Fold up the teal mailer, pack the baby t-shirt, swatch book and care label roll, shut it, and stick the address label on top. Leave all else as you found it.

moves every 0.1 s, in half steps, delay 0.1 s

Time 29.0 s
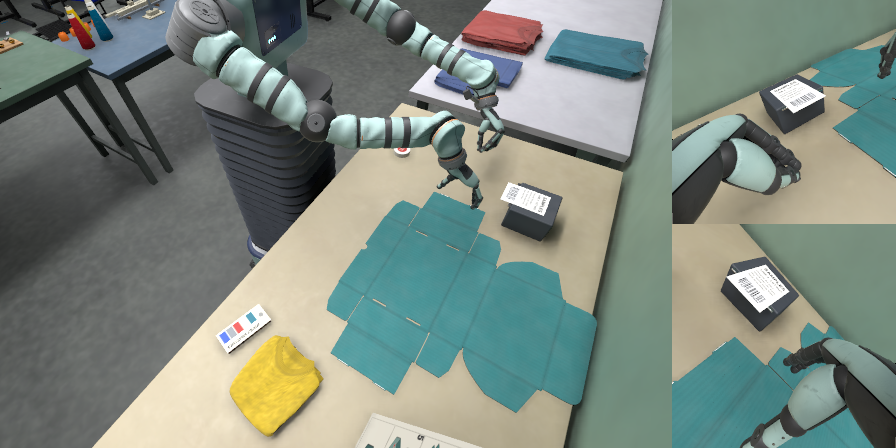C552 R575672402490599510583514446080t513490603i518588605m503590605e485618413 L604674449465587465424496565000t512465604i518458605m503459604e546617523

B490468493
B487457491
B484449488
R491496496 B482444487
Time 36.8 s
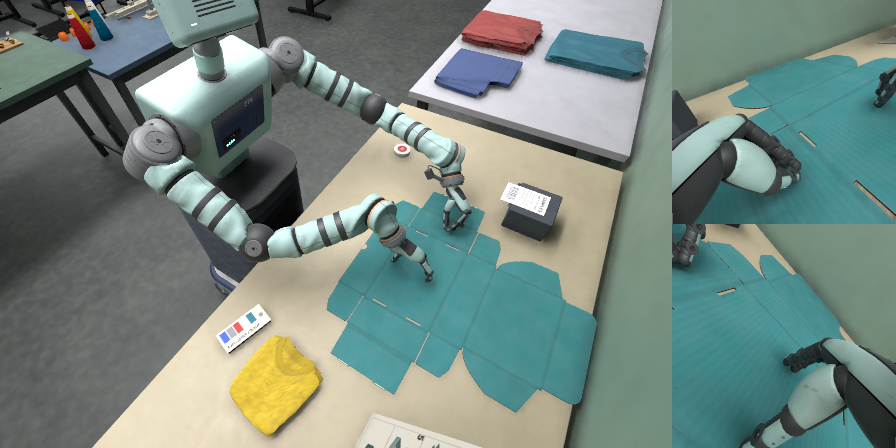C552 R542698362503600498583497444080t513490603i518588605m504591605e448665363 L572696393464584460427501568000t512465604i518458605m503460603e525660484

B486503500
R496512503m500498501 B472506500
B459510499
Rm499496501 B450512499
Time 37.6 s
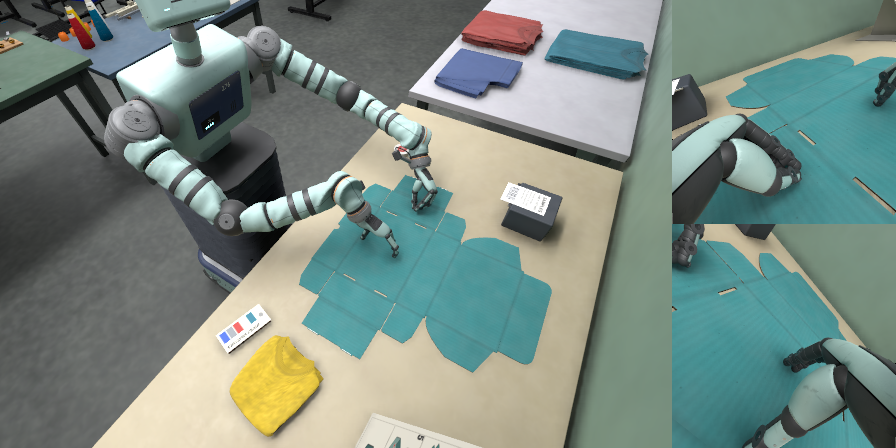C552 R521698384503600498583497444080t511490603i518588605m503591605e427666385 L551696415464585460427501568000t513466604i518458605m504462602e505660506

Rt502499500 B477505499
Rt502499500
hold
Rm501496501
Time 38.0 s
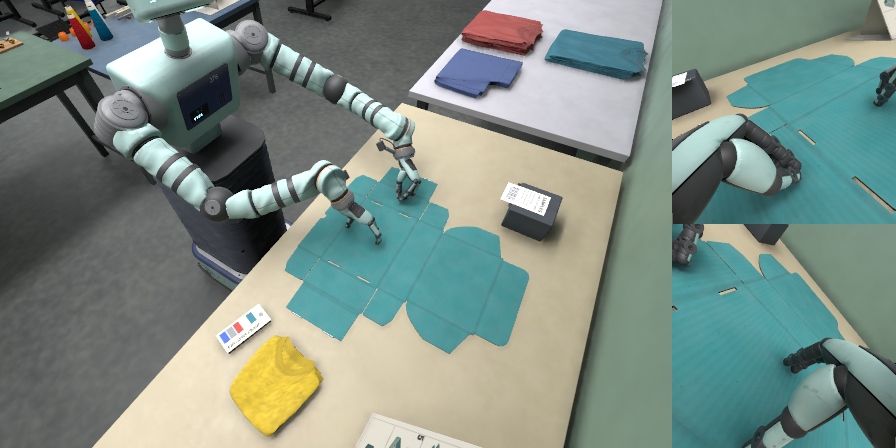C552 R513698392503600498583496444080t512489603i518588605m503590605e420665393 L543696423464585460427501568000t513466604i518458605m504462602e497660513

Rt502502501
Rm501501501 Lt501484494i498511496m500498503
Rt501504502m500501501 Lt503472486i497519490m500501500
Rt501505502m500501501 Lt504469483i497522488m500503499
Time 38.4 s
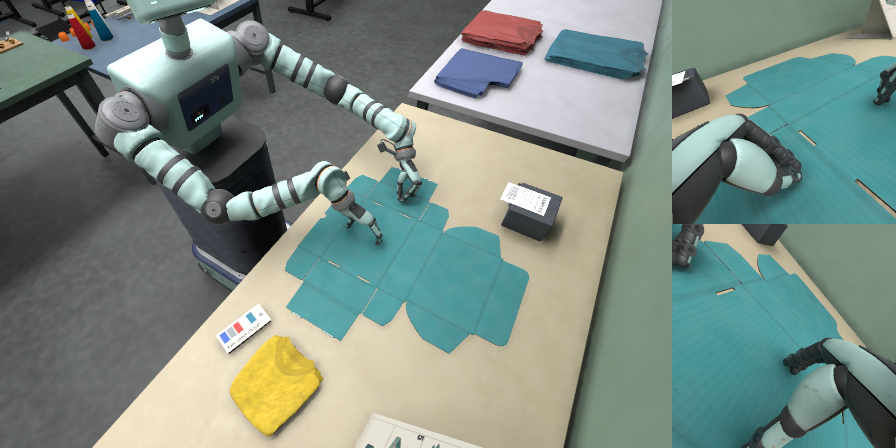C552 R513698391504600497583495444080t513486602i518588605m504587605e419666393 L544697422464585461427501568000t513465604i518458605m504465600e497660513

Rm500502501
Rt501506502m500503501
Rt501506502
R497500501500500500500t501507502m500503501 L497500501m500503500
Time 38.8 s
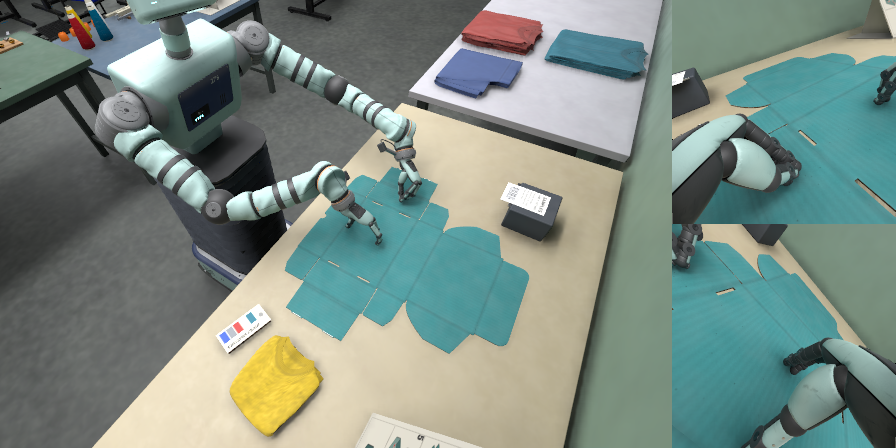C552 R513698391504600497583495444080t513487602i518588605m504587605e419666393 L544697422464585461427501568000t513461603i518459605m504465600e498660513

R486500511m500504501 L485500513
R471502524 L470502526
R453502540t502505502m500500499 L453502540t504478487i497519490m500500501
R444504549t502503501 L444500549t504481489i498516491
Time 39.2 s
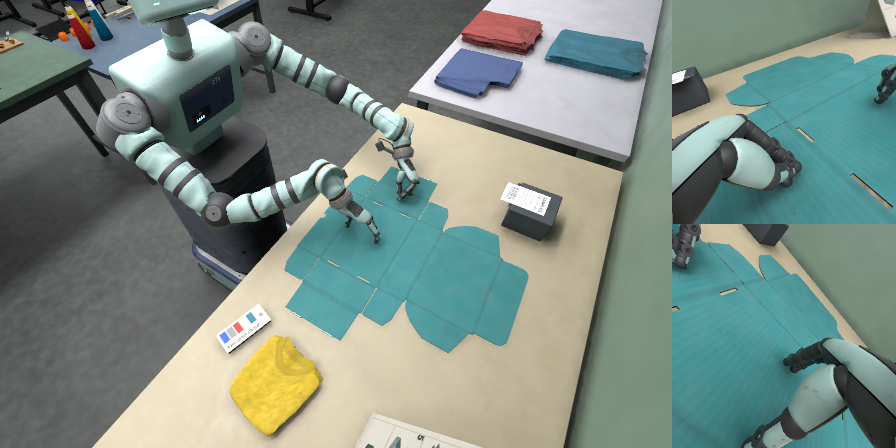C552 R511697393503600498583496444080t512491604i518588605m504591606e417669393 L541697424464585461427500568000t512458602i518460605m504467599e497662518

R443504551t502500500 L442500548t504482490
R444504549500502500500e469528501 L443502546t505479487i497519490m500500501
R443506546t502497499e470520493 L443502546t505477485i497520488m500501500
R443504546t502496499e471526506 L443500546
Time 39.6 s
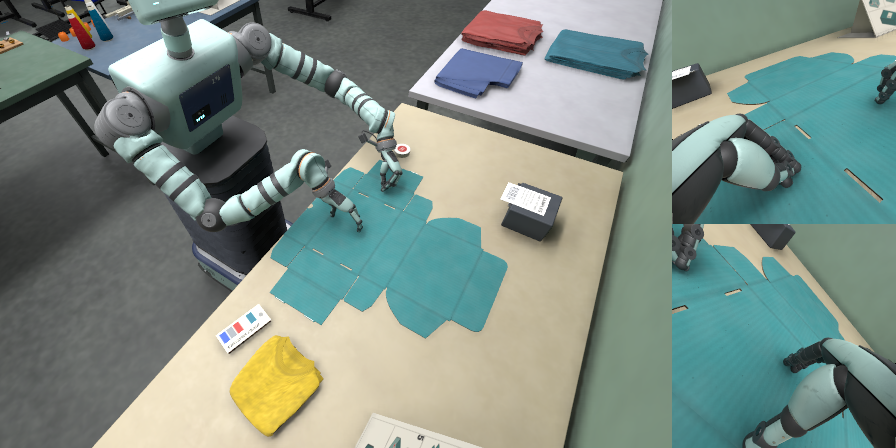C552 R500697403504600498583496444080t513495605i518588605m504590605e410677395 L531697434465585461427501568000t511458602i518460605m504467599e495665534

R441506550t502493498e469534519 L442500548i497519489
R440506552t501490497e470528512 L442500548499504502500
R439506551t501490497e472522507 L442500548t505478486
R443506546498502499500t502489497e474522512 L444500544
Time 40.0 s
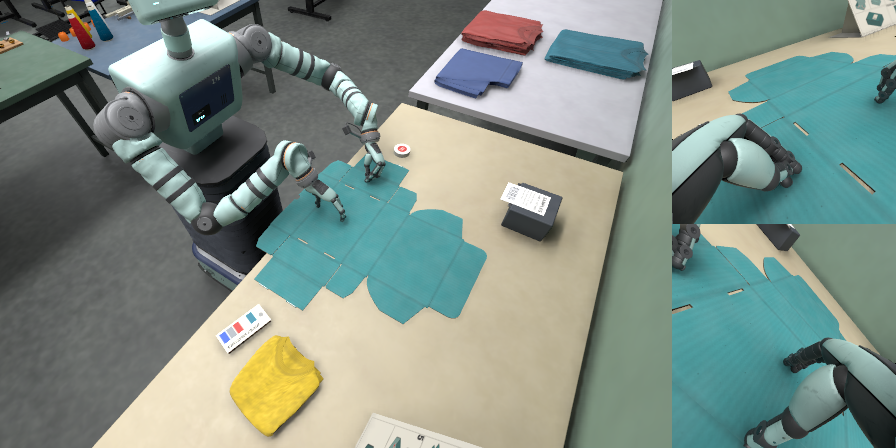C552 R487697414503600498582496443079t513497605i518588605m504590605e404683397 L518697445464585461427501568000t511457601i518461604m504467599e491666548

R453504540t501492497e481516509 L452500537
R464502529e487506499 L464500529
R480500515t499498499e494500493 L479500517
R492500503t500500499 Lt504485492i498514493m500499502
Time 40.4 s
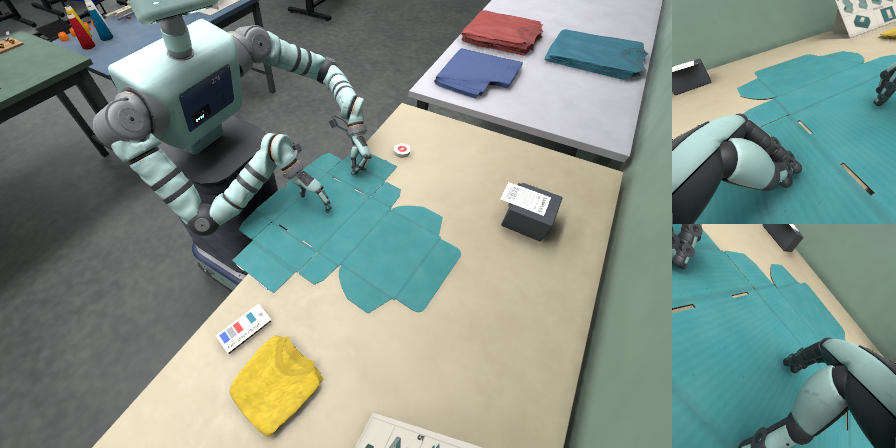C552 R477698423504600498582496443080t515488602i518588605m504590605e400686399 L508697454464584460427501569000t511457601i518461604m504467599e486666558

Rt496501500 Lt502492496i499508497m499496504
Rt500501500m500499500 Lt501500499i500503499m498494505
Rt501502500 Lt500506501i501499500m498492506
Rt501503501
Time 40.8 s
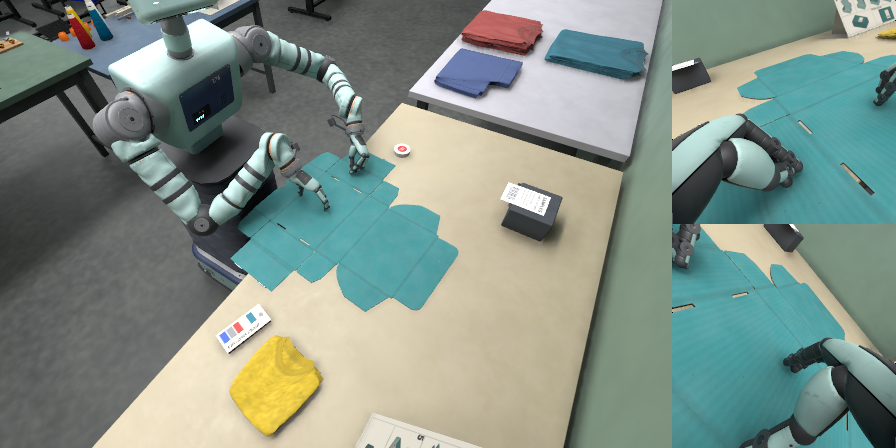C552 R477698424504600497582495443080t514487601i518588605m504590605e400686399 L508697454463584461428501569000t512458602i520460605m504467600e486666559

Rt498504501 Lt499504501
Rt502504502m499499501 Lt498503500
Rt502505501
Lm497492506
Rt500505501 Lt498504501i500501500
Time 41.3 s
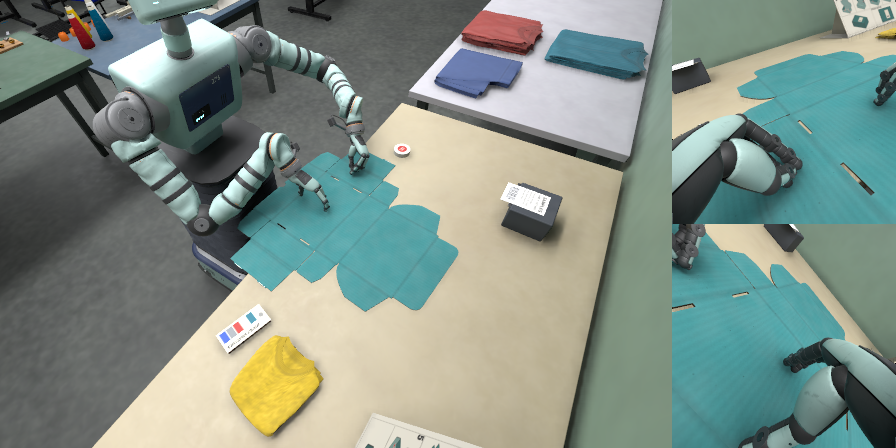C552 R476698424504600497582495443080t515489602i518588605m504590605e400686399 L508697454463584461428501569000t513460601i520458605m504467600e486666559

Rt498505501 Lt498504500
Rt502504501m500498500
Rt501504501
Lt497503501
Rt500504501m500498501 Lt497503501
R498500499500498500500t498504501 L495500502
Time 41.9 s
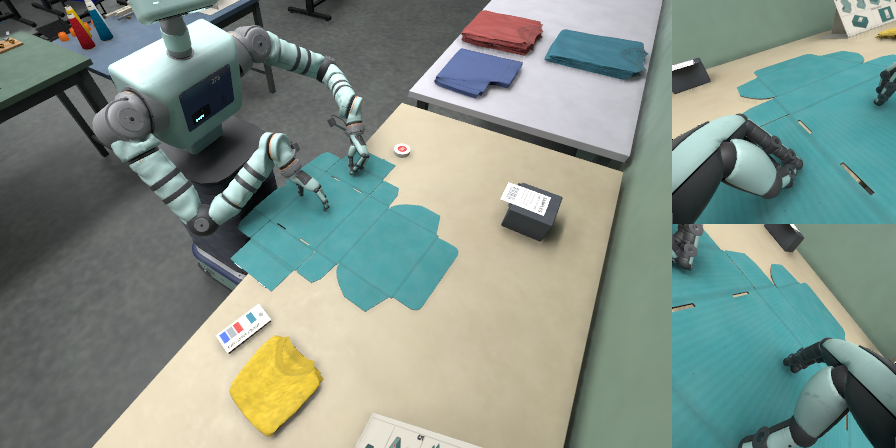C552 R476698424503600498582496443080t516490602i518588605m504590605e400686399 L508697454463584461428501569000t513461600i521458606m504468599e486666559

R497502501500494500500t502503501 L489502508503494499500
R495502502500490500500t501503501 L482502514503488499500i500501500
R495502502500486500500 L479502517500486500500t497504500
R496504503498488499500m501497500 L481502517500488500500i500501500
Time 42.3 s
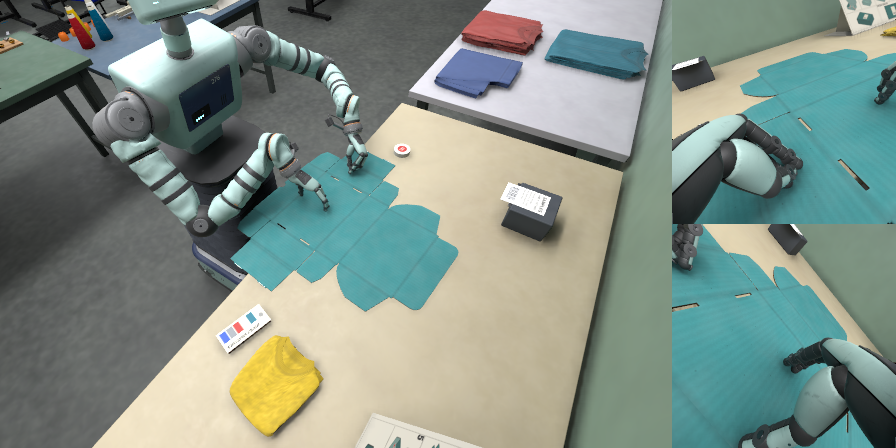C552 R476697424503600498584496446080t517491602i518588605m503590605e400686398 L506697456465585460425500566000t513461600i521458606m504468599e485666560

R496504503498492499500t498502500 L486502511i500499500
Rt495502500 Li500499500
Rt499501501 Lt496503501
Rt498502501
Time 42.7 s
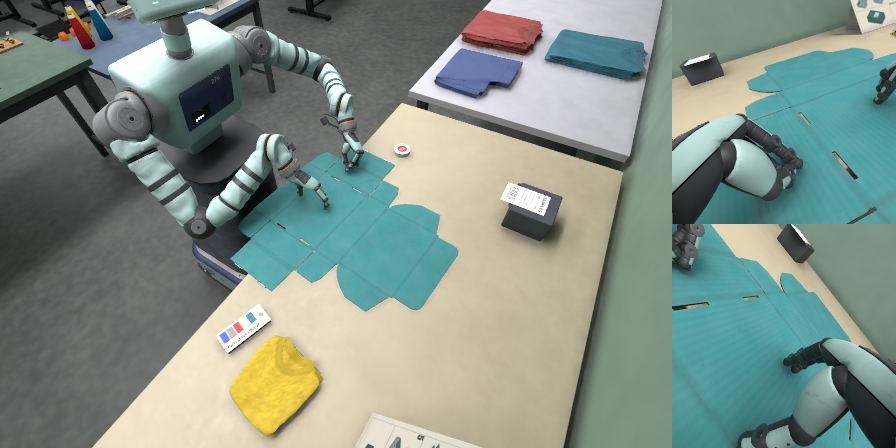C552 R476698425504600498587496451080t517492602i518588605m503590605e399685396 L504697458468585458421501562000t513461600i521457606m505469599e482667563

Li500501500
hold
Rt500501501m501497501
Rt499501500
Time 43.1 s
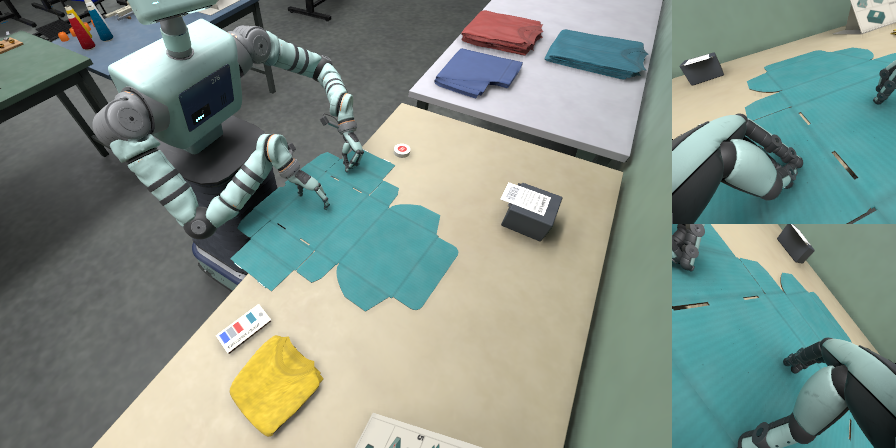C552 R476698425504600498587496451080t517492602i518588605m503590605e399685396 L504697458467585458421500562000t513461600i522456606m505468599e482667563

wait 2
Rt496502500m501497501 Li499502500
Rt499502501
Rt498502501
hold
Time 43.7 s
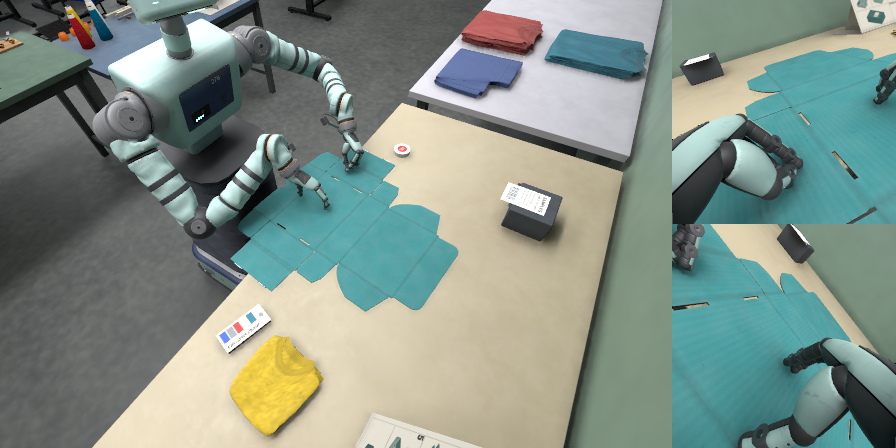C552 R476698425504600497587495451080t517492602i518588605m503589605e399685396 L504697458467585458421500562000t513461600i521457606m505468599e482667563

Rm501498501
Rt496502500
R496504498500498500500 L495502502500498500500
R496504500500494500500t500501500 L488504507500494500500
R496506500500488500500t496502500 L481504513500488500500
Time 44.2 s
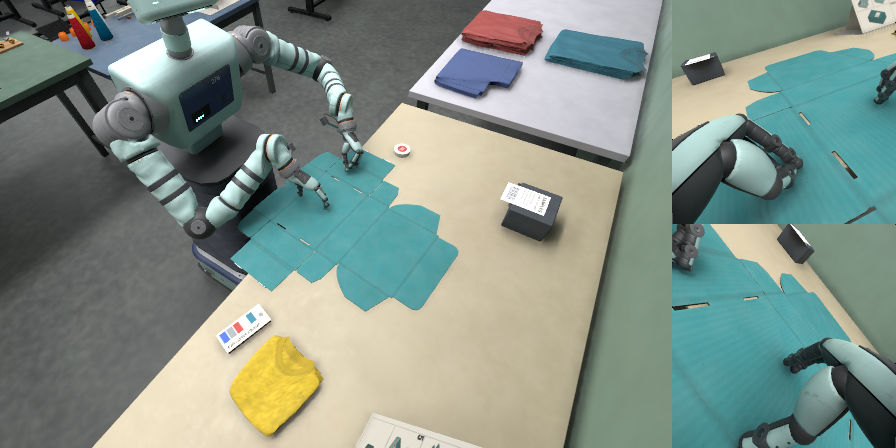C552 R476697425504600498587495452080t517493602i518588605m503590606e399685396 L503697458468585458421501561000t513461600i521457606m505468599e482667563

R495506502500486500500t499501500 L477504516500486500500
R495506502500486500500m502498500 L478504514500488500500
R496506500 L486504507
Rt498499500
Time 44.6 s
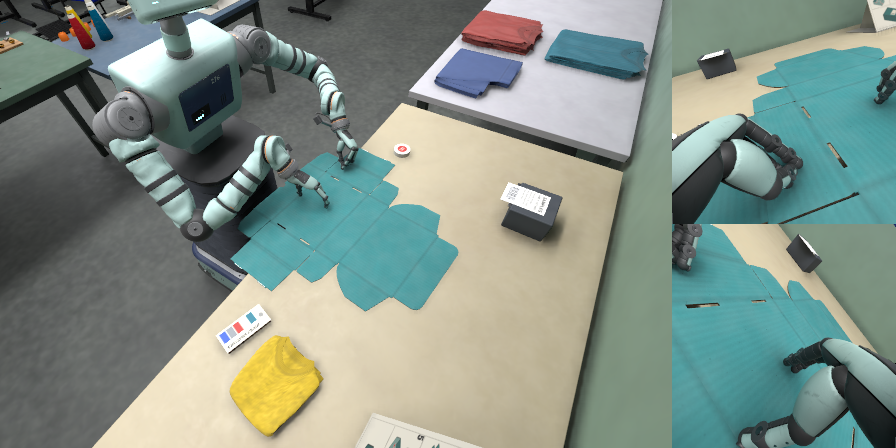C552 R475697425504600498591495459080t519494602i518588605m503590605e398684393 L500697461472585455416501554000t513461600i521457606m505468599e478669566

Rt496499500
Rt497499501
Rt496499500m501497501
Rt497499500
Rt496499500
Rt497499500
Rt495499500
Rt497499499
Rt498499499
Rt498499500
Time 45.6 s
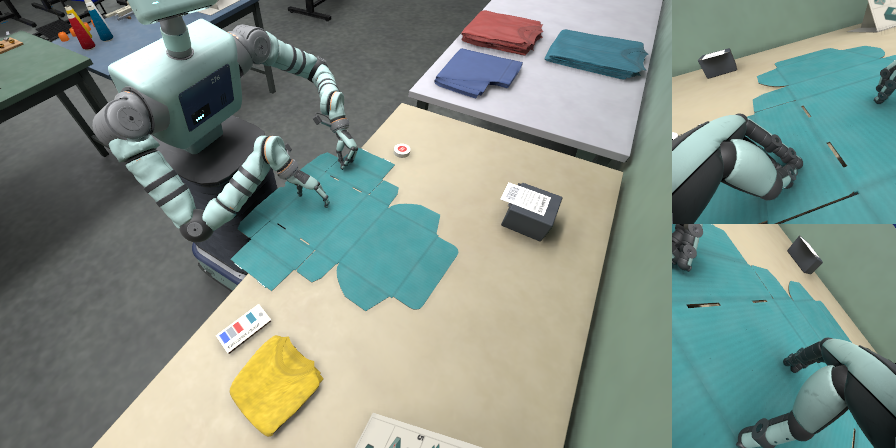C552 R475697425505600498591495459080t519494603i518588605m504590605e398683392 L500697461472585455416501554000t513461600i521457606m505468599e477670566

Rm500497501
Rt496500501
Rt498500500
Rt497499500
Rt498499500m500497502 Li499502500
Rt496499500
